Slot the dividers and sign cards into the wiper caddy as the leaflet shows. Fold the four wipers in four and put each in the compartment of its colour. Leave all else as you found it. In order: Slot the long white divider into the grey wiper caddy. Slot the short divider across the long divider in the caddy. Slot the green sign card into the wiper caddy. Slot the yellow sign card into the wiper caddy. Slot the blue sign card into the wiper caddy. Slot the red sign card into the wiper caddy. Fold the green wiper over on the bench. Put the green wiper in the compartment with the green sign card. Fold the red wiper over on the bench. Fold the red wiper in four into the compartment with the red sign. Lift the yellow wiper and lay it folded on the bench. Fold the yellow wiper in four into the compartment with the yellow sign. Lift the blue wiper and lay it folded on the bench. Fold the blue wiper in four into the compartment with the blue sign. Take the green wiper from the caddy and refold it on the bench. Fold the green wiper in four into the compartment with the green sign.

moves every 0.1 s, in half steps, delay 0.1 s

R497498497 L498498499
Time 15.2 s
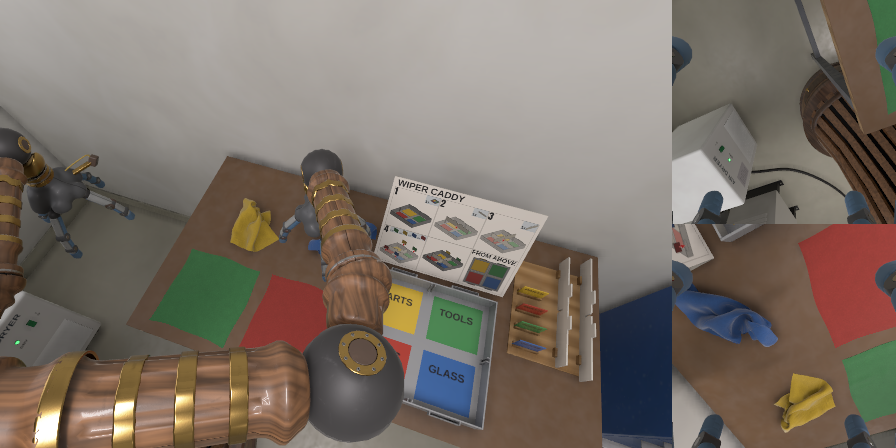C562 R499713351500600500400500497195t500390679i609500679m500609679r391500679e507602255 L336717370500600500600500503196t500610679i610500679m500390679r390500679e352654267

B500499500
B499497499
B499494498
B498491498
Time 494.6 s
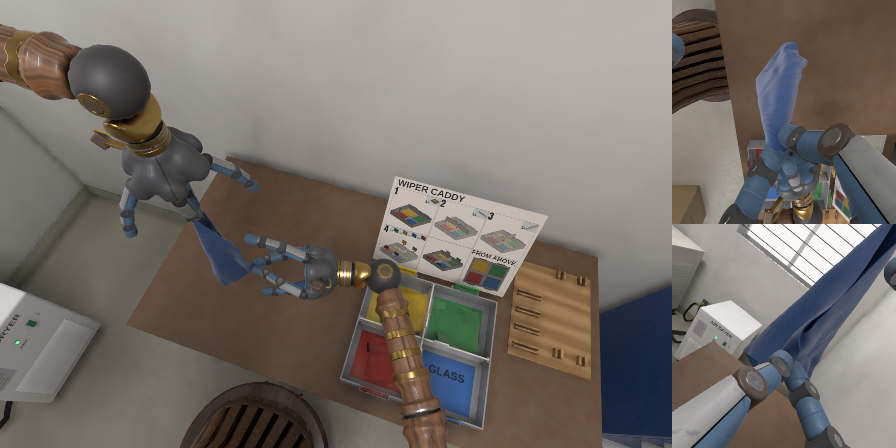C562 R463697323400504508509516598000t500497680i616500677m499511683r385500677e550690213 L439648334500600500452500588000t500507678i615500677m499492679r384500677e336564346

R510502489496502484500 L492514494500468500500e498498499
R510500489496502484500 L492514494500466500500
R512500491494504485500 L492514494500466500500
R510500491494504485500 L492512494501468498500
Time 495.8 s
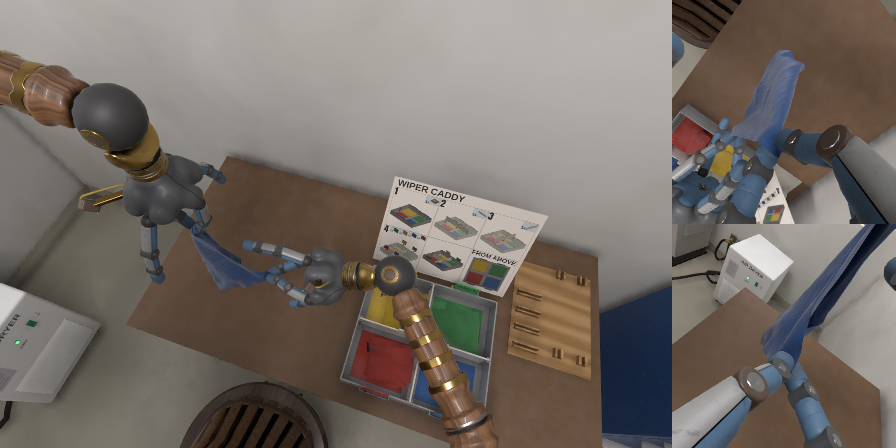C562 R470700318410540513523521595000t500499680i616500677m498512683r385500677e569673210 L435658331500600500404500529000t500503676i615500677m504489680r384500677e335562345

L495508495500482500500e496522507
R500498498500500498500
hold
hold
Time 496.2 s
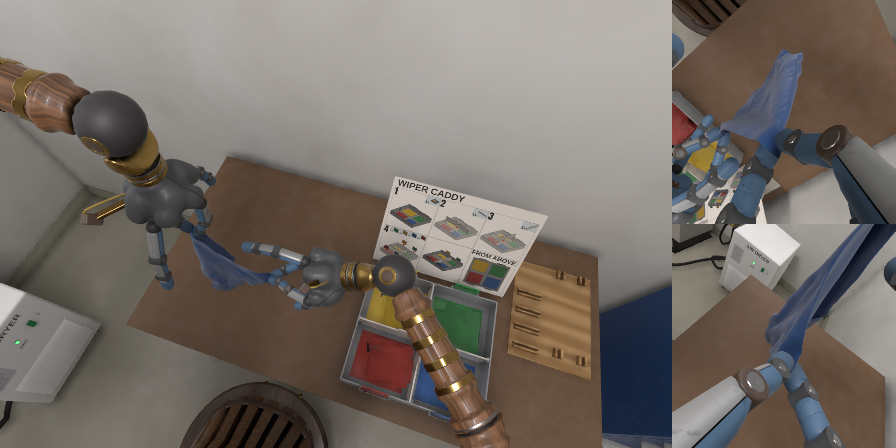C562 R471699318412545514526521594000t500499680i616500677m497512683r385500677e571671211 L434660330500600500402500518000t500503676i615500677m504489680r384500677e334565345

hold
hold
R497500497
hold
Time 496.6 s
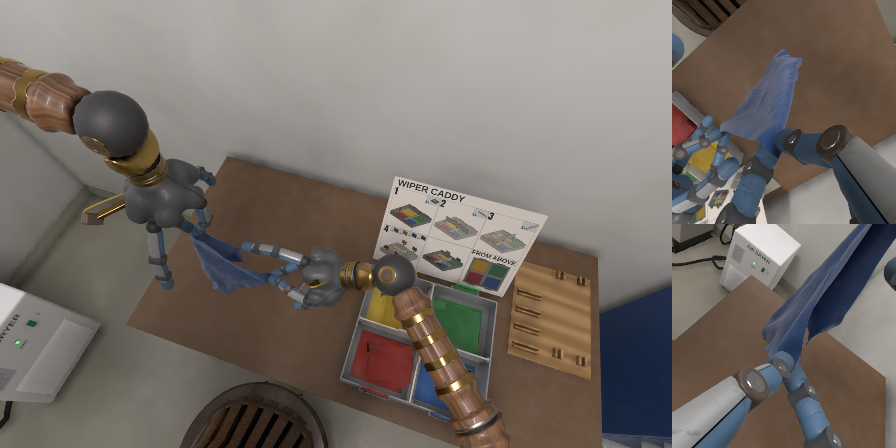C562 R471699318412545514525521595000t500499680i616500677m497512683r385500677e571671210 L434660330500600500402500519000t500503676i615500677m504489680r384500677e334565345

R498500499
hold
hold
hold
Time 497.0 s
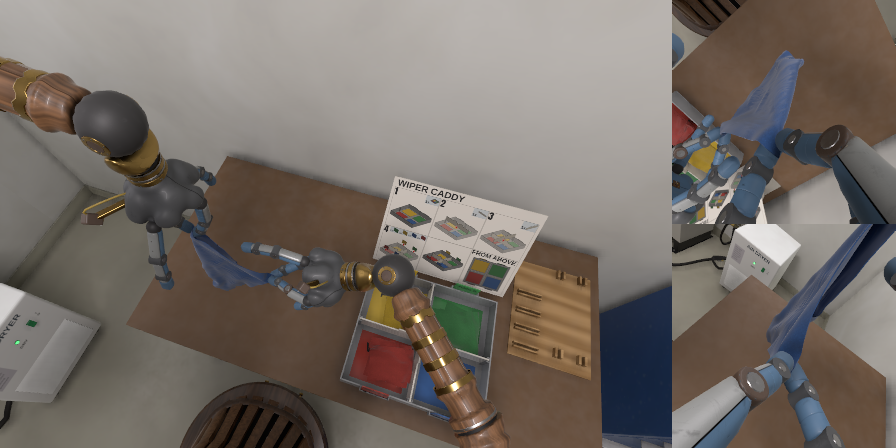C562 R471700318412545514525521595000t500499680i616500677m497512683r385500677e571672210 L434660330500600500402500519000t500503676i615500677m504489680r384500677e334565345

hold
hold
R501498496498502492500 L495506495500486500500
R504496491496504484500 L492512494500472500500
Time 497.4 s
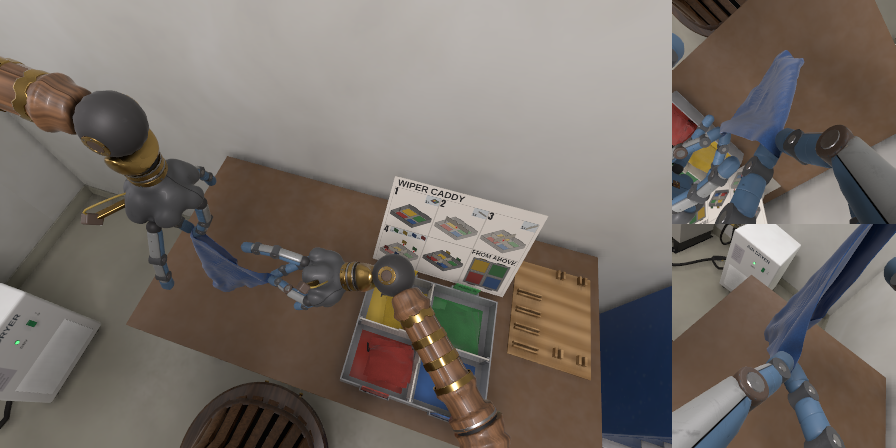C562 R471700318412546514526521594000t500499680i616500677m497512683r385500677e572670211 L434660330500600500402500517000t500503676i615500677m504489680r384500677e334565345

R504496489496504482500 L490514494502468500500t500476482
R504496491494502483500 L490514494502470500500
R504496491494502483500 L490514494500472498500e498502499
R504494491496504482500 L490514494500472498500
